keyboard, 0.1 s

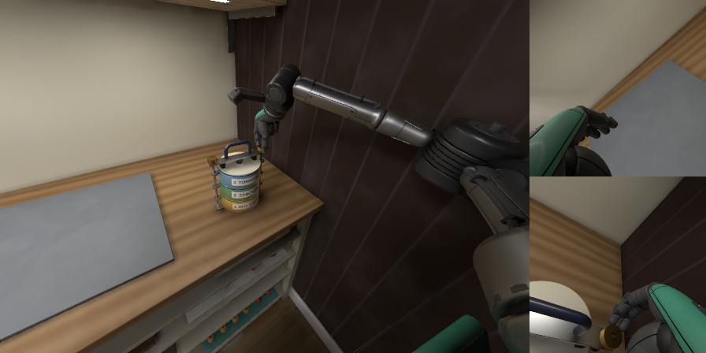R 8 266 525, 2 100 0, -24 0 97, 30, tips 15 23 125, 24 68 125, 6 69 125, -10 41 57, -22 41 51. L -438 148 117, 0 100 0, 52 0 -85, 96, tips 15 12 123, 21 -106 124, 4 -106 125, -13 -107 122, -28 -104 102. Base. Camera 462, 3 59 81, 100 -5 0

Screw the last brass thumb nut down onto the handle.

R> q10 thumb 0 0 -1 ring 0 -1 3 little 0 -1 3
